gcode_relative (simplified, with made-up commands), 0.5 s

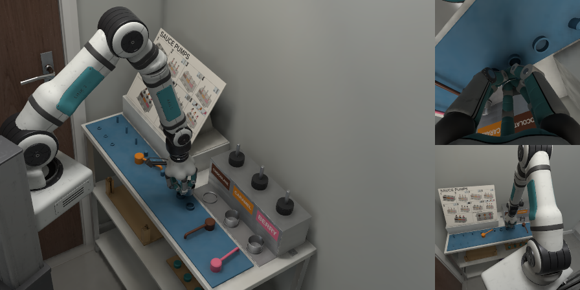R 484 -173 65, 10 -4 -99, 93 -34 11, 1, tips 0 -5 145, 9 -4 145, 5 9 148, -5 9 148, -8 -4 144. Base. Camera -564 -906 1330, 66 39 -64, 57 -82 9

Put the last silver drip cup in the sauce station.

G91 G1 X47.1 Y-55.9 Z-15.0 A-1.1 B-3.7 C0.1 S9.8
M100 (thumb) 0.0 -0.4 0.9
M100 (index) 1.4 2.6 0.6
M100 (little) -0.1 1.2 0.0
